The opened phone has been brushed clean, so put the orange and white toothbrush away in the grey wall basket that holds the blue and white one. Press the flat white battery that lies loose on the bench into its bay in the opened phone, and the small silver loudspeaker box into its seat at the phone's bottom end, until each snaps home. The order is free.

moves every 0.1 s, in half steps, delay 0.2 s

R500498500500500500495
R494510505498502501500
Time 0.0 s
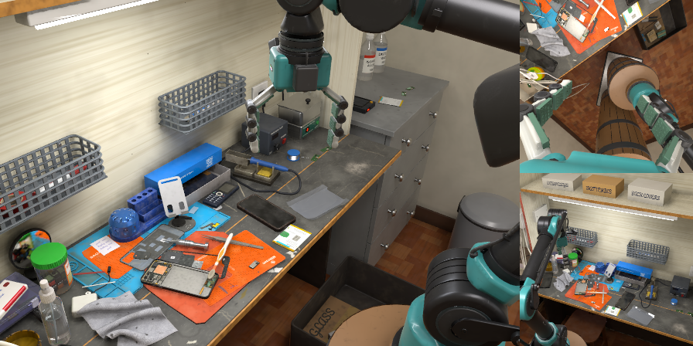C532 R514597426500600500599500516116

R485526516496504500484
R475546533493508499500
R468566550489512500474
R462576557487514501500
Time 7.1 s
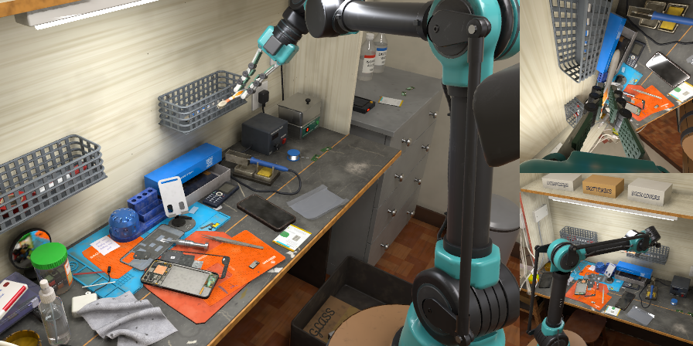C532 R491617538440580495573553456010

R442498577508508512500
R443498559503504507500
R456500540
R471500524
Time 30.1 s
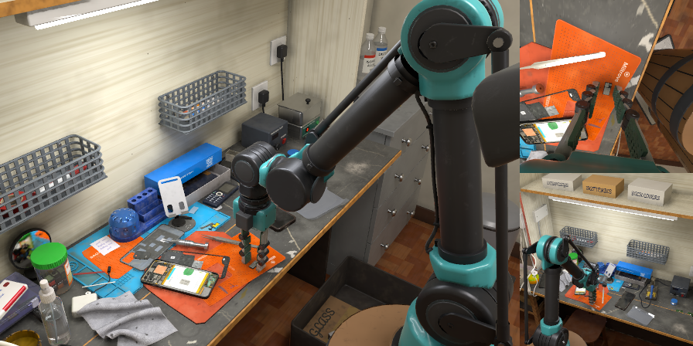C532 R499691464500600500581500441028

R502502499
hold
hold
hold
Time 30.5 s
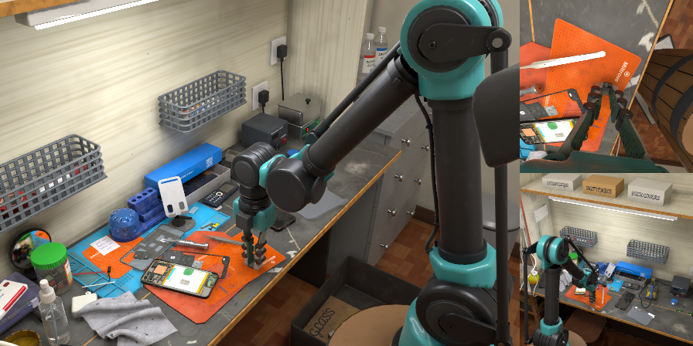C532 R499692464500600500581500441013

R498478496
R491458491500498500500
R467462467502488499500
R439476444503476501500
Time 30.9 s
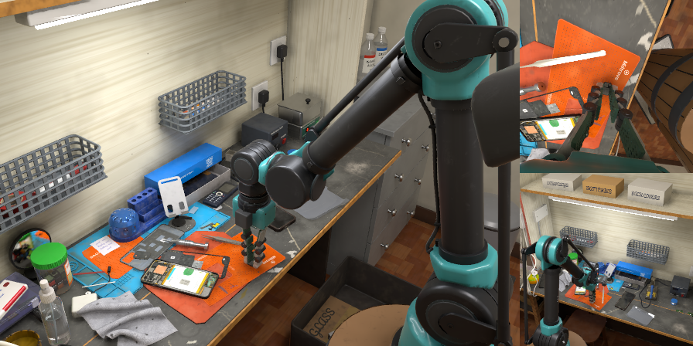C532 R499688464500600500581500442012

R426488433503470501500
R425496431501470502500
R427500436501472502500
R438504447500474500500
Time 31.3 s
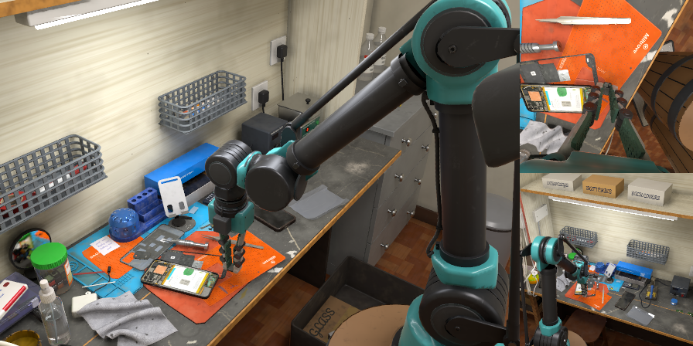C532 R486684452501600503590500457012

R463514466498484501500
R484520485
R498512495
R501502497
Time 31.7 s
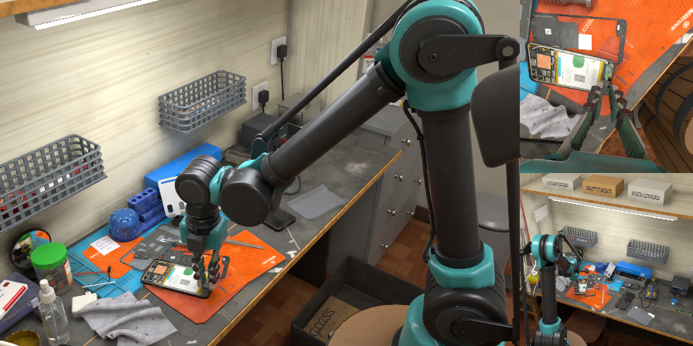C532 R475687442501600503596500471012

hold
hold
R502500499
R500502496503500501500
R498502495
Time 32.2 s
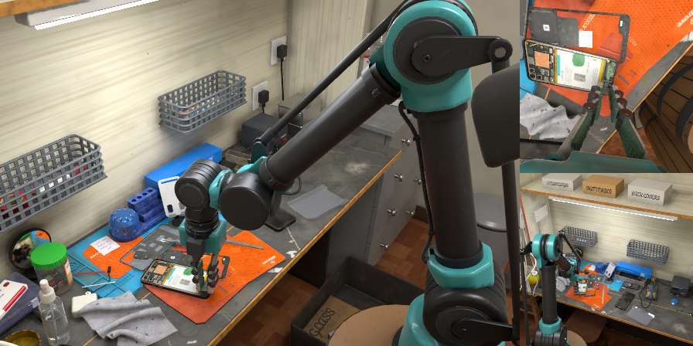C532 R474688442500600503596501471012

R499502498
R500504500
hold
R500502500
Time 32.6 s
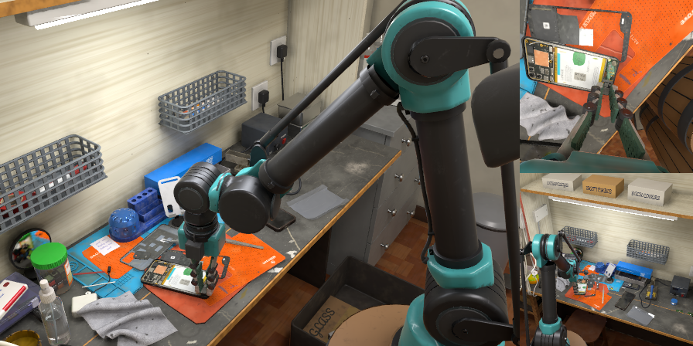C532 R474689441500600504596501471012

R502502499
R502498499
hold
hold
hold
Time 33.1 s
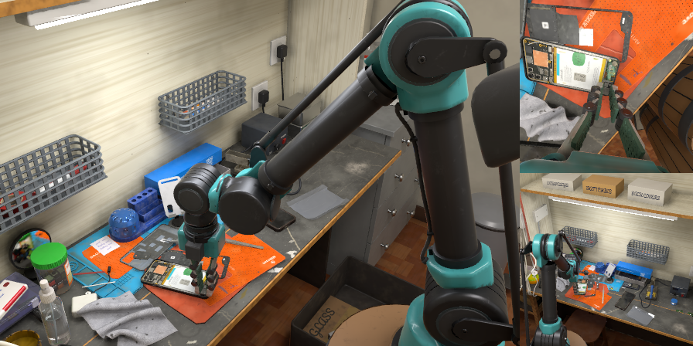C532 R474690441500600504596501471012

hold
hold
hold
R504498498
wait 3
R502498499500500500515
R502498499500500500507
hold
hold
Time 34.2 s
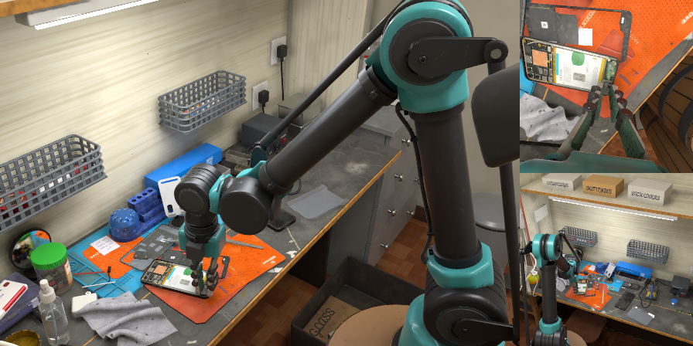C532 R474690441500600504596501471012

hold
hold
hold
hold
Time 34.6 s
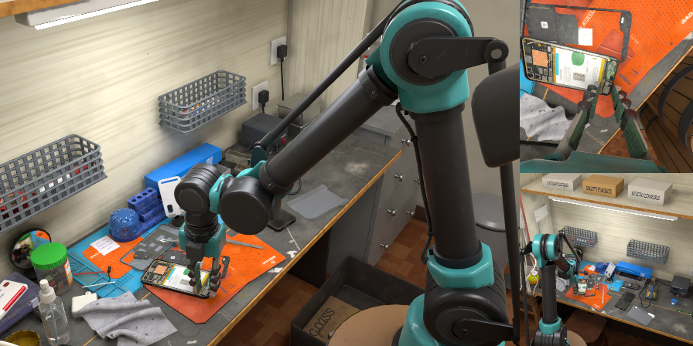C532 R474690441500600504596501471020

R503496501
R504490500
R500488500501500502500
R493488503502500505500
R489490505501500508500
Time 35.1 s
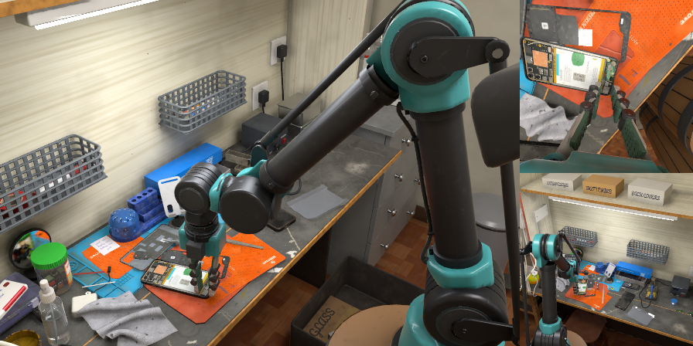C532 R474689441500600504596501471019

R489494505502500510500
R491498504
hold
R500496500501500502500
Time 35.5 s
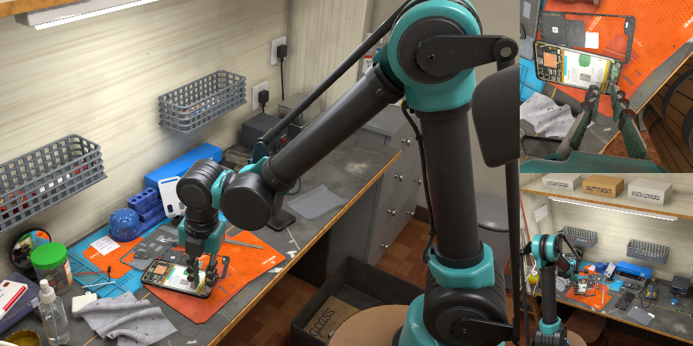C532 R472688442495600505595507471019

R502496499
hold
R500500500
R497504499
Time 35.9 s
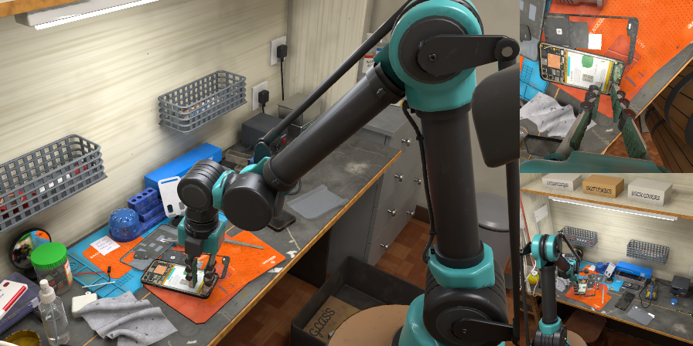C532 R471688443493600506595508471019

R498506496
R501506497
R502504499
hold
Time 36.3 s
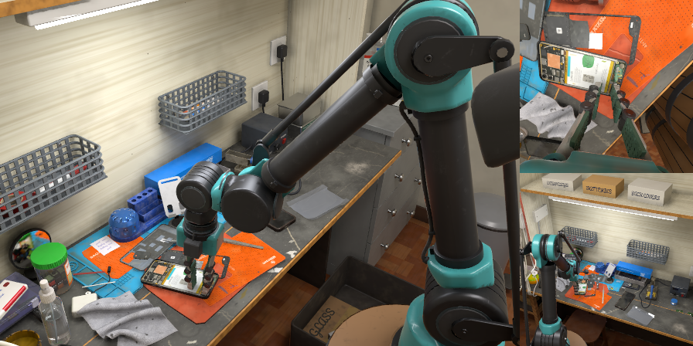C532 R471689442493600506595508471019

R502502499
R502504499
hold
R500502500
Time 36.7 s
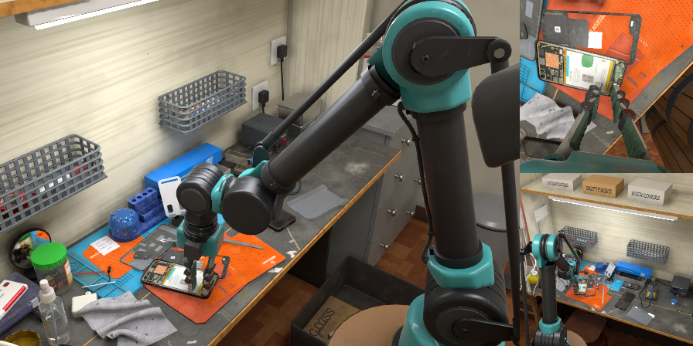C532 R471690442493600506595508471019

hold
hold
R500502500500492500500
R498502501500484500500
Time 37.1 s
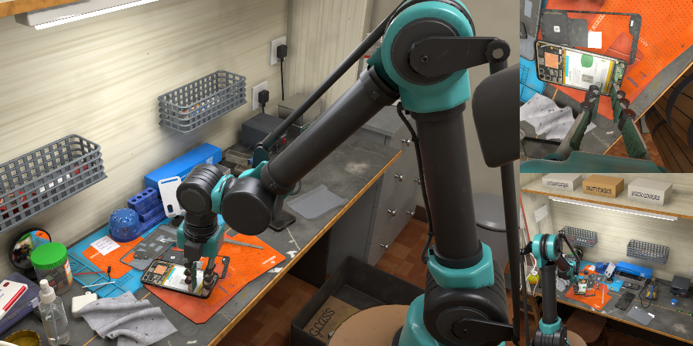C532 R471690442494600505595508471019

hold
hold
R500504500
R498504501
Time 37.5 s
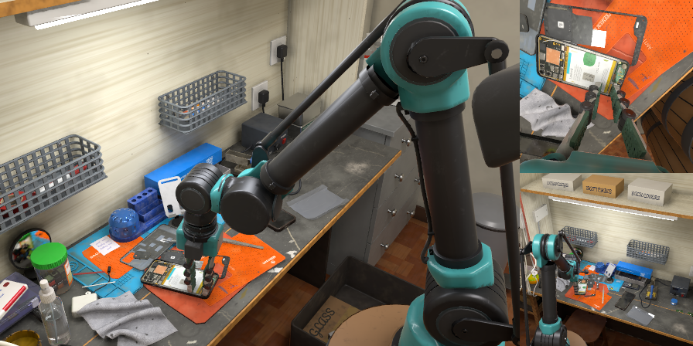C532 R470690442494600505597507478019

R498506501
R500506500
hold
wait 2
R500486500
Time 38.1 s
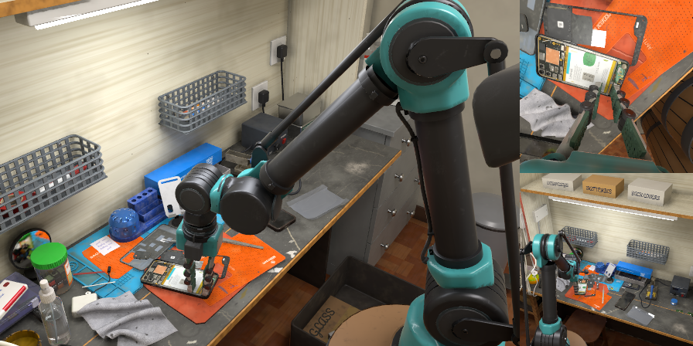C532 R470690442494600505597507478019

R504460498501498502519
R516430491
R528410480501500502540
R537412475501500502540
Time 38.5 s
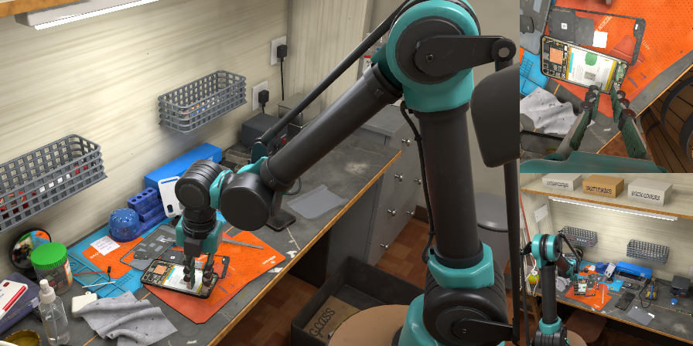C532 R470686442494600505597507478019

R539424474500500500540
R529444478500500500540
R518464487500500500540
R508482494500500500540
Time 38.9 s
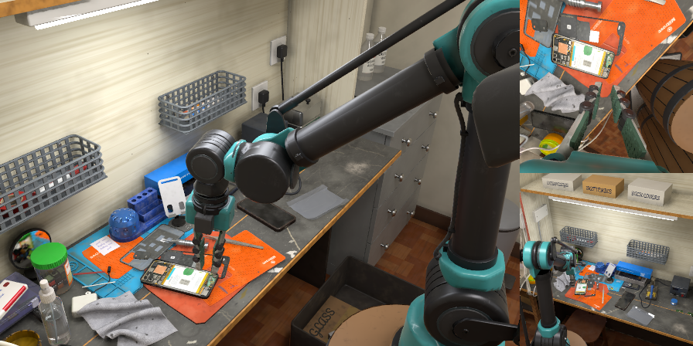C532 R477668437493600505597508478019

R503494497500500500540
R502498499500500500538
hold
hold
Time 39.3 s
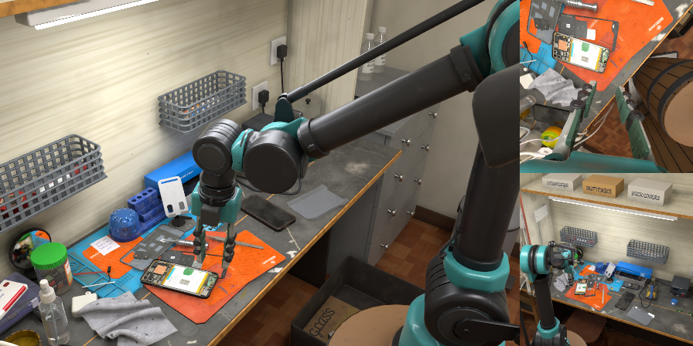C532 R480664436493600505597508478045

hold
hold
hold
hold
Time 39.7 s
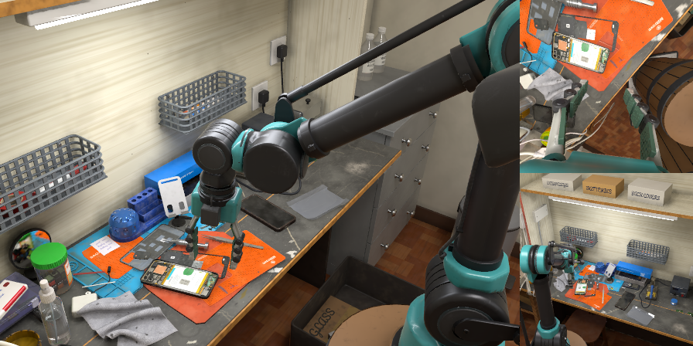C532 R480664436493600505597508478070

hold
hold
hold
hold
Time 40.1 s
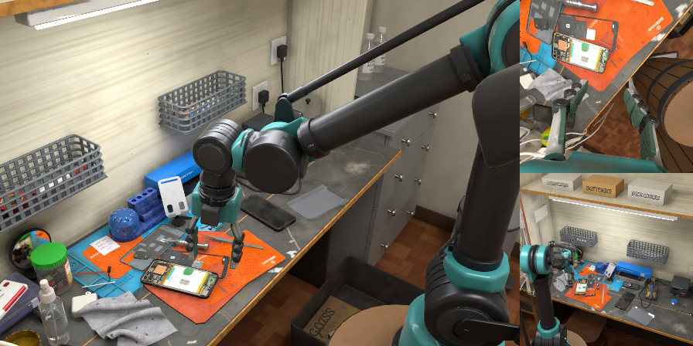C532 R480664436493600505597508478070

hold
hold
hold
hold
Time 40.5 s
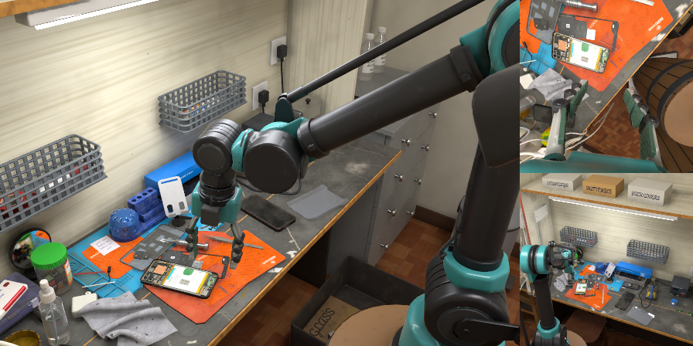C532 R480664436493600505597508478070

done
